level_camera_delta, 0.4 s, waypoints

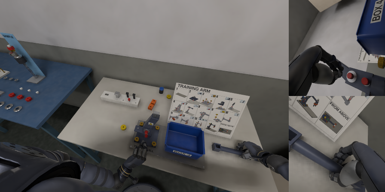R 572 764 226, 0 100 0, 24 0 97, 22, tips 15 28 124, 24 65 125, 6 65 125, -10 40 58, -21 40 52. L -6 669 246, 26 -7 96, -67 70 24, 0, tips 16 -43 124, 24 -52 125, 6 -51 125, -10 -41 60, -22 -40 54. Base. Head 19 48. Camera 789, 0 75 66, 100 0 0

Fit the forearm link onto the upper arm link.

R499493500500499500485t502524492i498489496m499489496r499503498l500502499 L500500500t501496499i499502500m500501499r500500500l500500500 B500500500 E500500
